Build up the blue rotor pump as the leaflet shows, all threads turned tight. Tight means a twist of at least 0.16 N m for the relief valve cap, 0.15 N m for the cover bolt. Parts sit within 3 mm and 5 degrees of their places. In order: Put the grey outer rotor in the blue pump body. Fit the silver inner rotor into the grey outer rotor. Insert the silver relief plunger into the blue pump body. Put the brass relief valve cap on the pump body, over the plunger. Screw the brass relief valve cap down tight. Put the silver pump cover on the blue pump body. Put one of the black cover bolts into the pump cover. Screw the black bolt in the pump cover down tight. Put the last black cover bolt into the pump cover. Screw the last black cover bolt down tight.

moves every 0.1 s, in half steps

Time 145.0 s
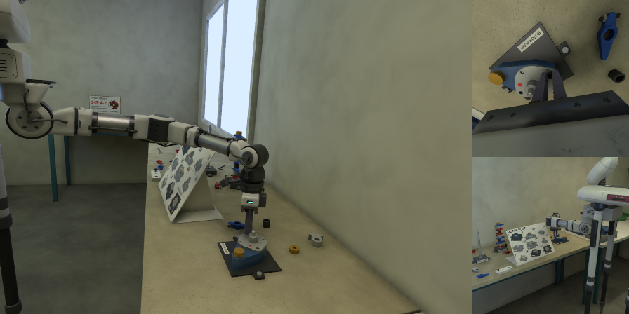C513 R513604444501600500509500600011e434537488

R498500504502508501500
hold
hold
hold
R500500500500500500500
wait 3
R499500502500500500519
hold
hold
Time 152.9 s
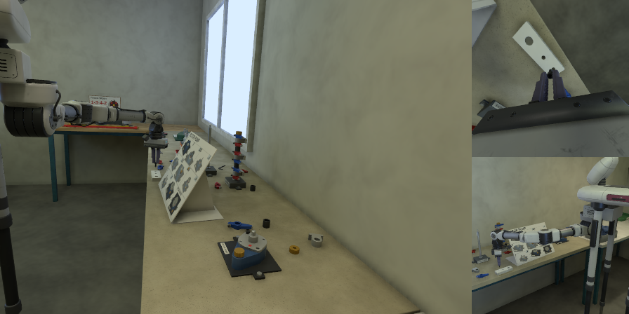C513 R396600606500600500401500512011e337532538

R528466379499454502500
R530478365498448499500e439480483
R530490361498444499500
R530498361497440501500
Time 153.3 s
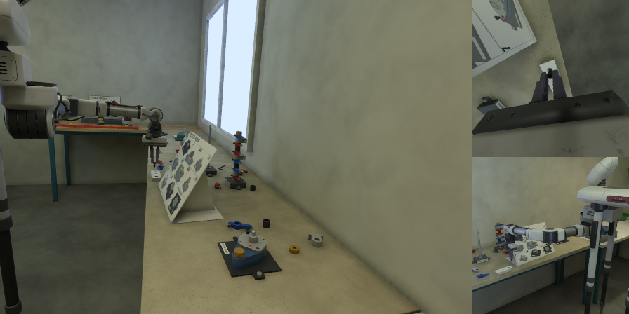C513 R402593579500600501403500475011e324528534

R535500361497438501500
R535502361497436501500e492494498
R538502360498434499500e502492501
R541500362500432500500e515490505
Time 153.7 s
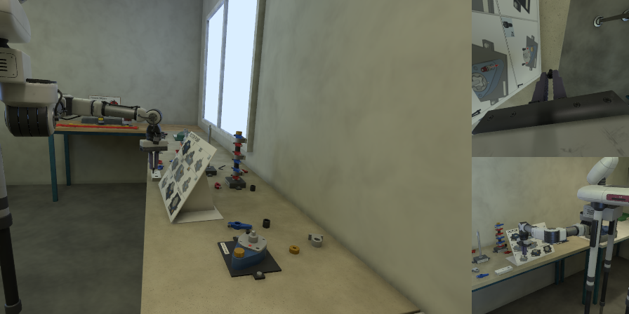C513 R409592552500600500423500436011e322526533

R543506363499430502500e530502511
R547500364499428502500e546496515
R548500365498426499500e562498516
R550500366500426500500
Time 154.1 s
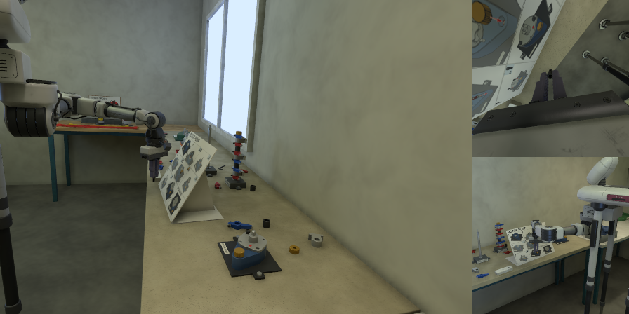C513 R418593524500600500462500408011e330525536

R555498369498426499500
R557500370498424499500
R561502372500424500500e615504512
R564500373500424500500e629500503
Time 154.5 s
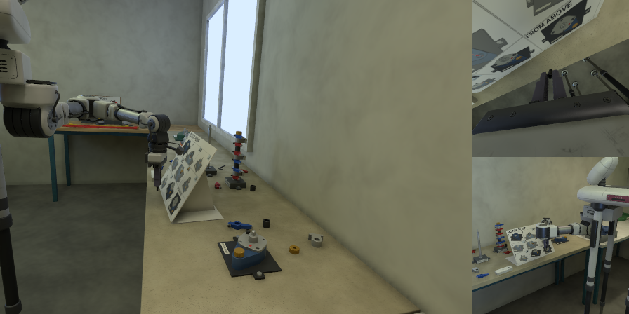C513 R430593499500600500512500401011e350527539

R568500375500424500500e639502492
R573500378500424500500e645508480
R579498381500424500500e647504467
R583500385501426498500
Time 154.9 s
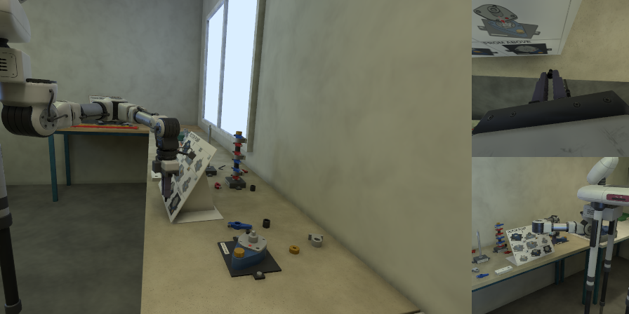C513 R444593474499600500559501420011e379527535

R588500390499428497500
R596498394499428497500
R603500400498430499500e621504425
R608500407500432500500e616498413
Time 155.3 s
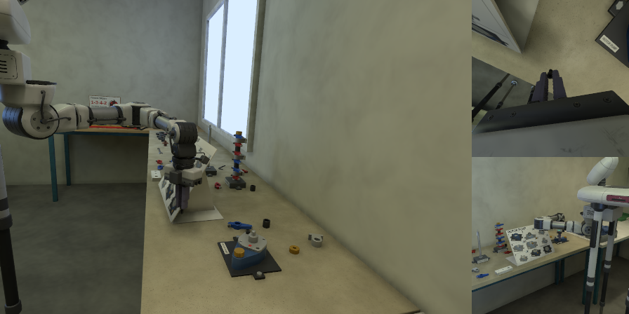C513 R463593453499600500590500457011e406529522

R614500417501434498500e601498412
R619500424499436497500
R626498434499440497500
R628498442499442497500
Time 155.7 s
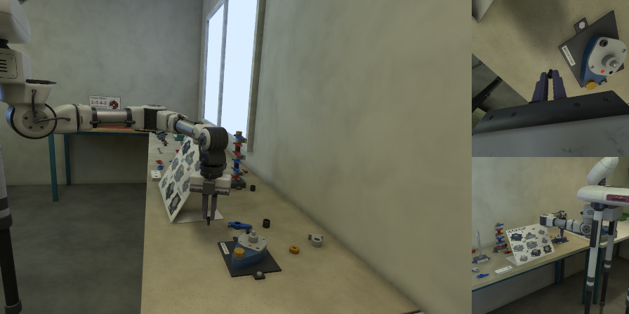C513 R483593439499600500600501495011e425530503

R631500445501444498500e571502388
R630504447501448498500e563500375
R617508454501456498500e552504376
R591516466499468497500e537514396
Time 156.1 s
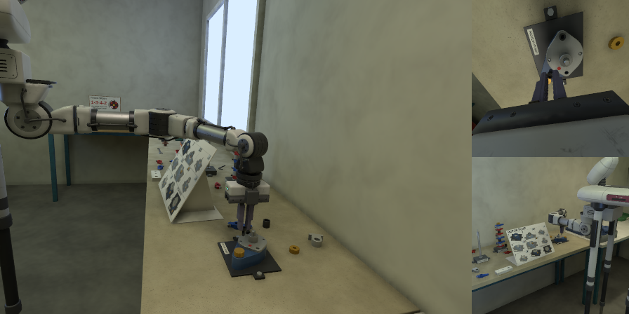C513 R511594426499600500594501534011e439531478

R562520480499480497500e517512430
R530522493499490497500
R510516503501496498500
R502506505
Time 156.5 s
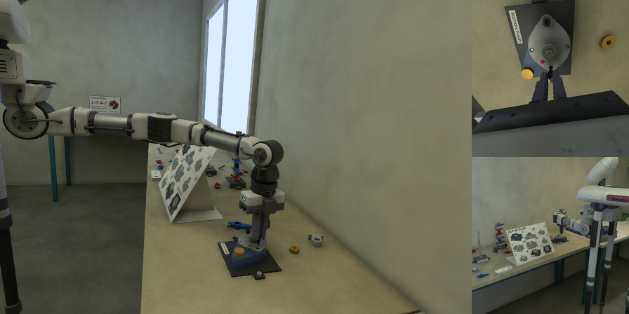C513 R519598423500600500590500543011e441533468

hold
hold
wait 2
R500502500
R500506500
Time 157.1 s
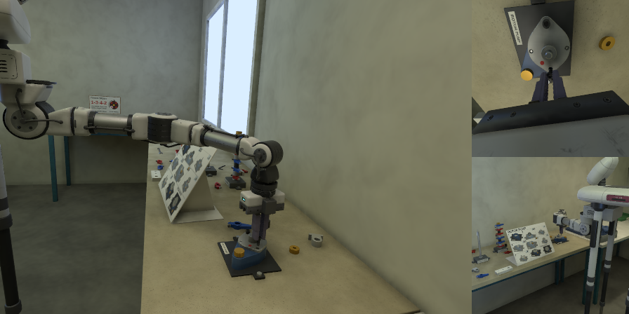C513 R519598424500600500590500543011e441533469

R500510500
R500512500
R500512500
R500512500
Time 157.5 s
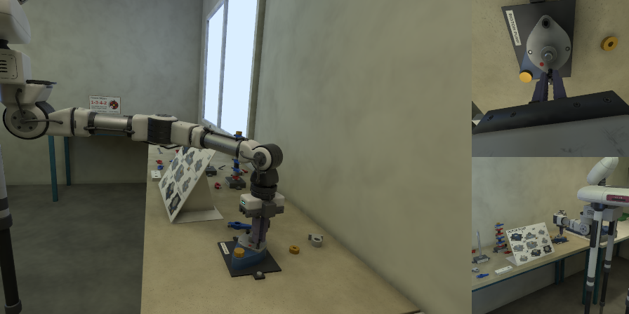C513 R519600424500600500590500543011e441534468

R500512500
R500512500
R500510500
R502510501
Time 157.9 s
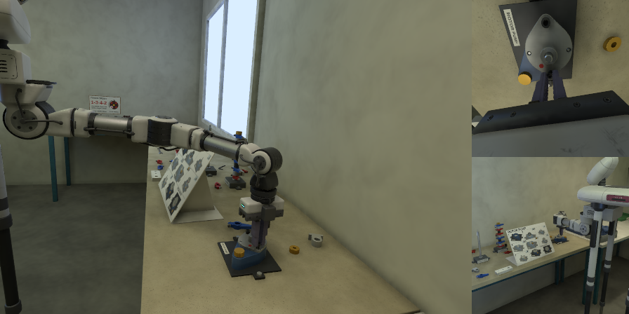C513 R519603424500600500590500543011e441536468

R502508501
hold
R499504502
hold
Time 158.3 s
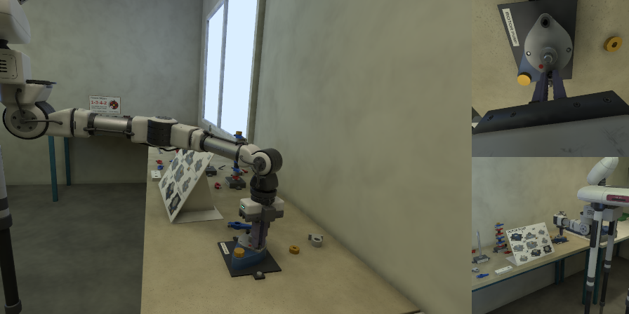C513 R519603424500600500590500543011e441536468

hold
R499504502500548500500
R499504502500598500500e500500500
R498504504500626500500
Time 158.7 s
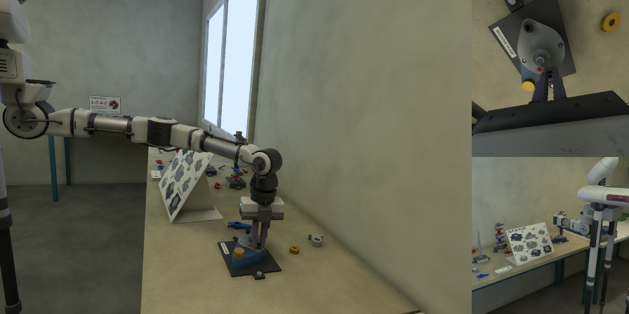C513 R519603424500600500600500503011e441536468

R498504504500628500500e498496504
R498504504500628500500
R498504504502628501500
R500504504503630499500e500500500
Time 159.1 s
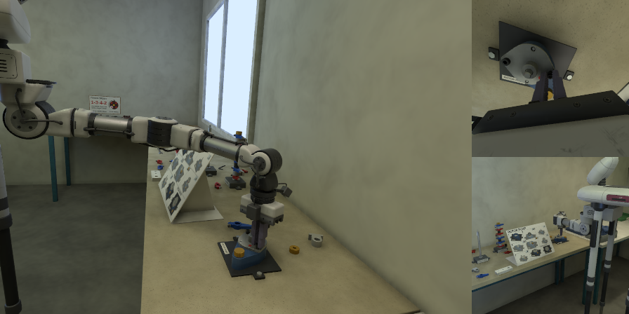C513 R519603424500600500567500425011e441536468

R499504506503630499500
R499504506500628500500e502496501
R499504506502622501500
R501504507502596501500
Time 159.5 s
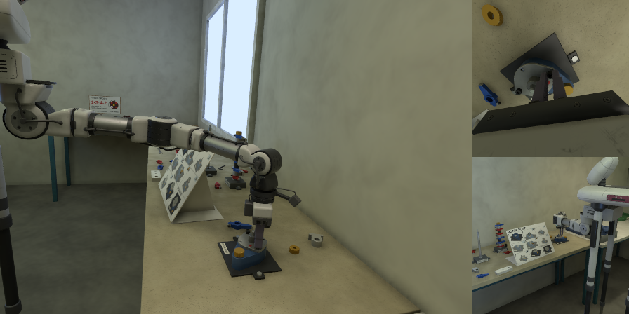C513 R519603424500600499488499401011e441536469

R502504505503566499500
R502504505503548499500
R502504505501544498500
R501504507500542500500e502494501
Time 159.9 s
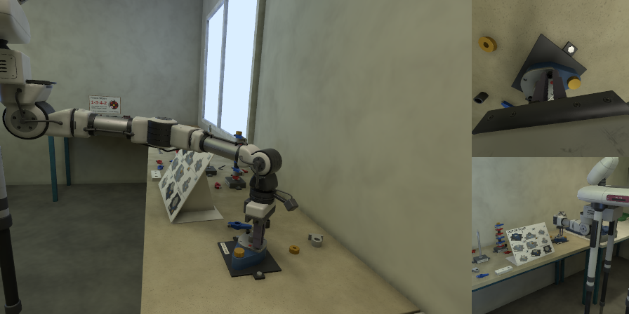C513 R519603424500600499455500411011e441537469

R502504505502548501500
R502504505503576499500
R502504505503606499500
R504504506501624498500e502500501
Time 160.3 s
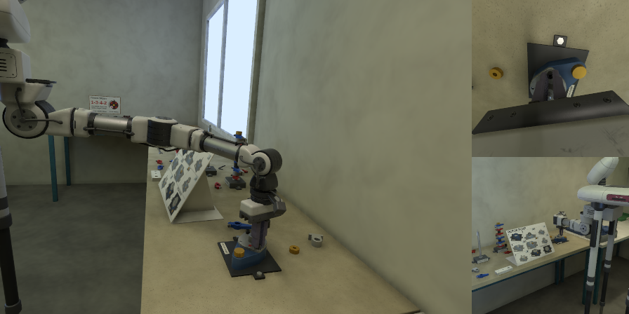C513 R519603424500600500414500449011e441536468

R504504506500626500500
R504504505501628498500
R504504505501628498500e501500498
R503504504501628498500
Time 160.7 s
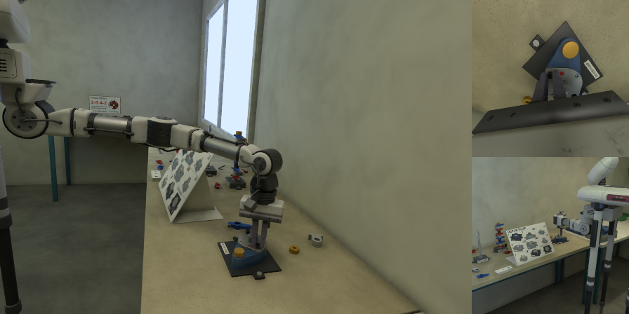C513 R519603424500600500406500533011e441536468

R504504502501628498500e501498498
R504504502501628498500
R504504502501630498500e500498500
R504504502501630498500
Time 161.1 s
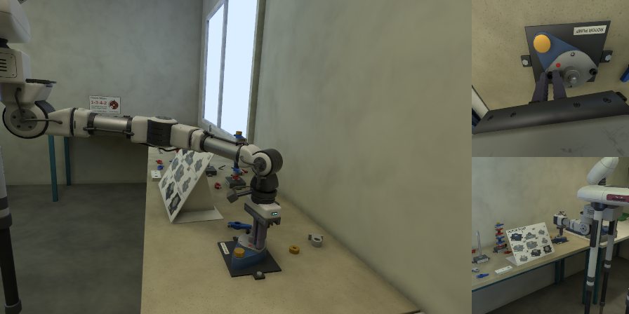C513 R519603424500600500465500594011e441536468

R502502501501620498500
R502502501498580499500e502498501
hold
hold
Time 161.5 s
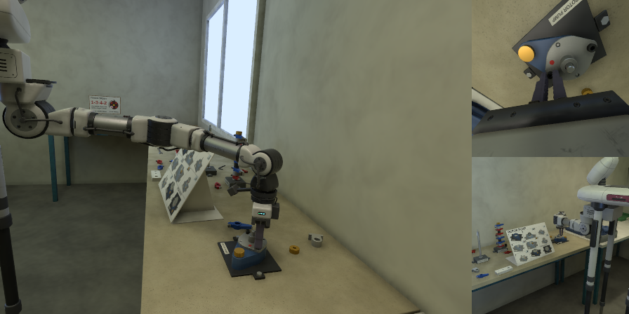C513 R519603424500600500511501599011e441536468

R502502501501500498500
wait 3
R502502501500500500510
R502502501500500500508
hold
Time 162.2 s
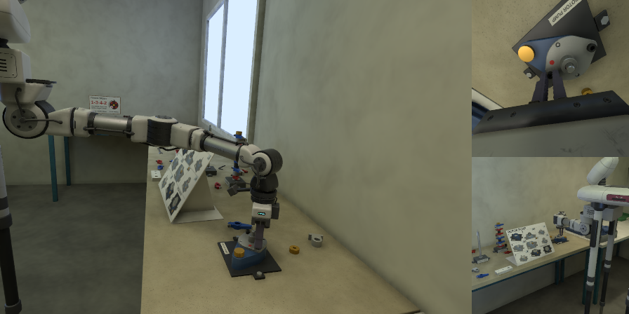C513 R519603424500600500511500599011e441536468

hold
hold
R500500500
R500500500500474500500
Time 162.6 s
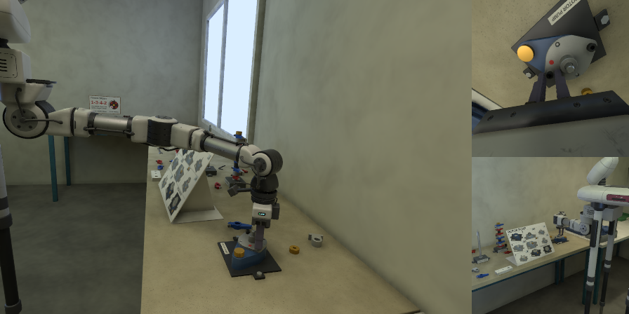C513 R519604424500600500511500599019e441536468

R500500500500428500500
R500500500500390500500e499502502
R499500502500376500500
R499500502500374500500e502496501
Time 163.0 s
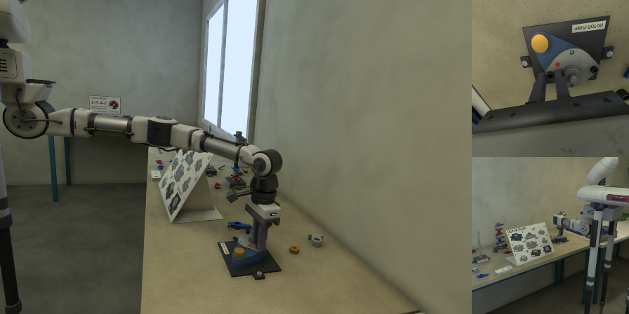C513 R519604424500600500450500587019e441536468

R500500500500372500500
R500500500500372500500
R498498499499372502500e501498498
R500500500499374502500
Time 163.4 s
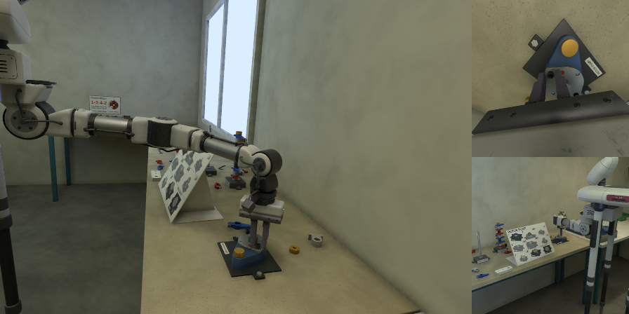C513 R519604424500600500402500517019e441536468

R500498500500374500500
R499502502500374500500e502502501
R499500502500372500500
R500500500500372500500e500496500
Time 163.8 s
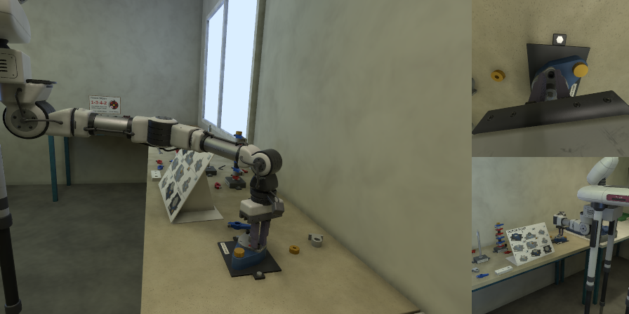C513 R519604424500600500423500436019e441536468

R498500499500372500500
R500500500499374502500e502496496
R500500500499374502500
R501500498500374500500
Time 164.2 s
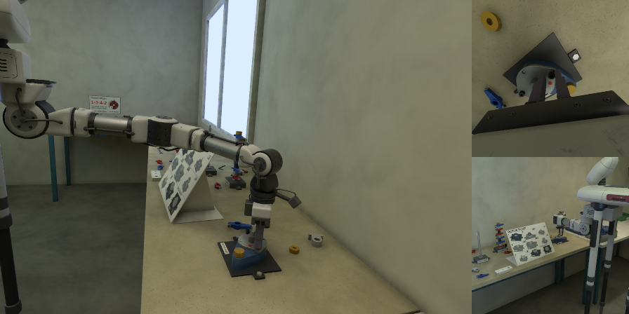C513 R519603424500600500500500400019e441536468

R500500500500372500500e503500499
R500500500500372500500
R500500500500372500500
R500500500500374500500e500502500
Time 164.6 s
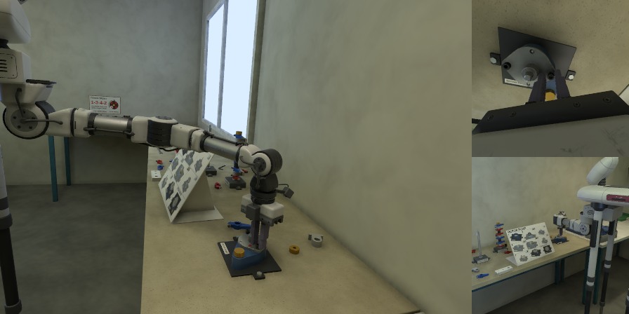C513 R519604424500600500577500436019e441536468

R500500500500374500500
R500500500500374500500e500494500
R498502499499372502500
R500498500500398500500
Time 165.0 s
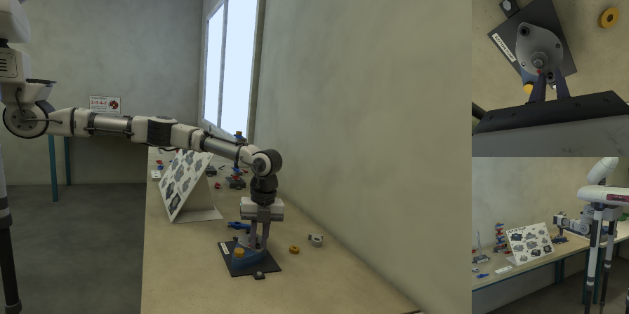C513 R519604424500600500599500517019e441536468

R500500500500446500500
R500500500500484500500
hold
hold
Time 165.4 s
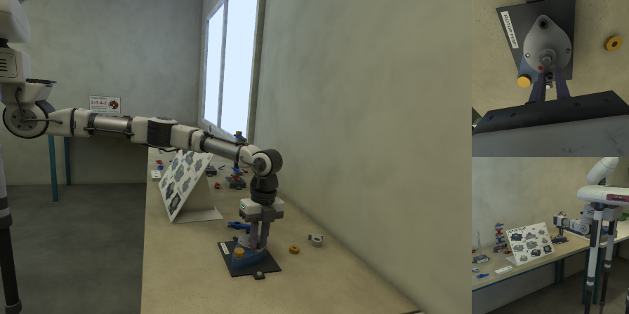C513 R519604424500600500592500540019e441537468

R500500500500500500481
hold
hold
hold
hold
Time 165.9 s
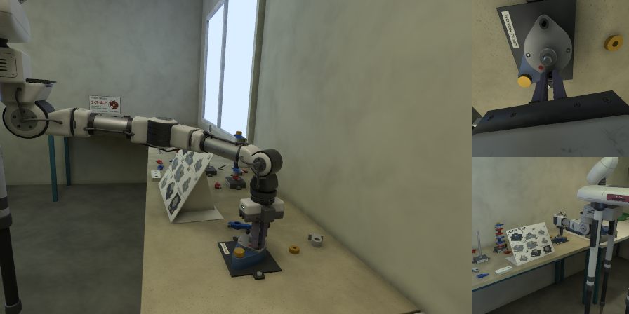C513 R519604424499600500592501540011e441537468

hold
R502500501500508500500
R502500501501548498500e498494504
R502500501499594497500
R502500501498622499500
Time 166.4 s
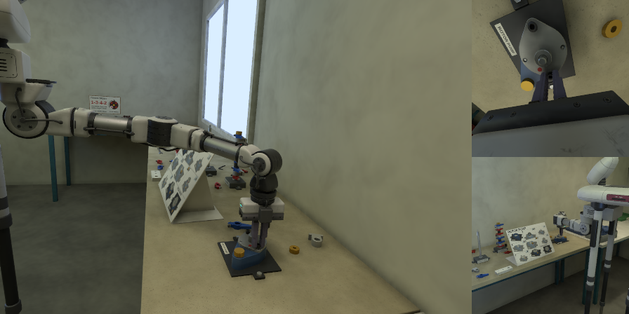C513 R519604424500600500599500511011e441536468

R502500501500626500500e502500496
R502500501500626500500
R501500503501626498500e502494501
R499500502501628498500
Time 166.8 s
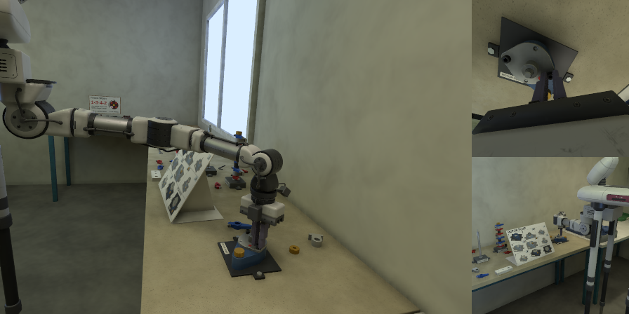C513 R519604424500600500572500431011e441536468

R499500502501628498500
R499500502502626501500e499500497
R499500502502626501500
R499500502500626500500e500494500
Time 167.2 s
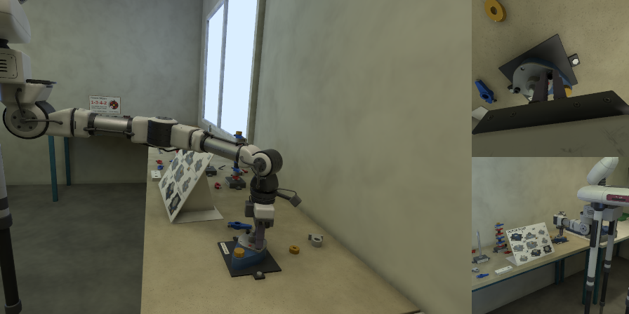C513 R519604424500600500494500400011e441536468

R498500504500628500500
R500500504501628498500
R500500504503626499500e500498500
R500500504503626499500
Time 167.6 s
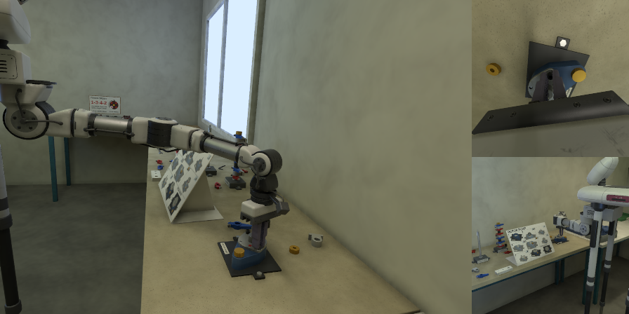C513 R519604424500600499419500441011e441536468

R500500504503622499500e500496500
R500500504500594500500
R500500504500564500500
R502500505501546498500
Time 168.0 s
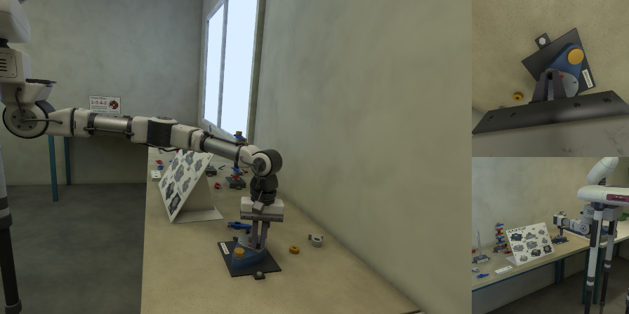C513 R519604423500600499400500503011e441536468

R502500505503542499500
R502500505503542499500e500494500
R502500505501546498500
R502500505500574500500
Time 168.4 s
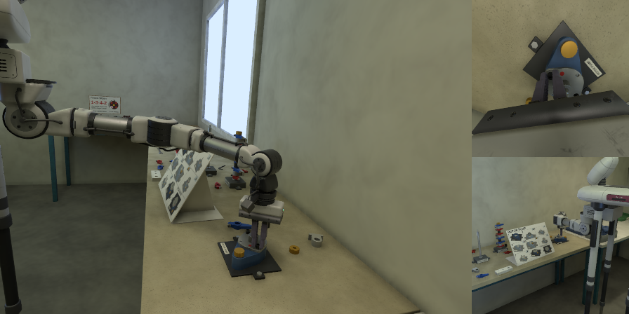C513 R519604423500600500406500533011e441536468

R502500505501604498500e501498503
R502500505501622498500
R502500505501626498500e503496499
R502500505501626498500
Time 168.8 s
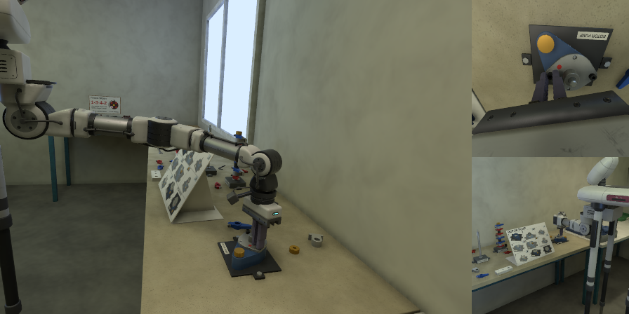C513 R519604424500600499456500590011e441536468

R503500504501618498500
R503500504501578498500
hold
R503500504501506498500
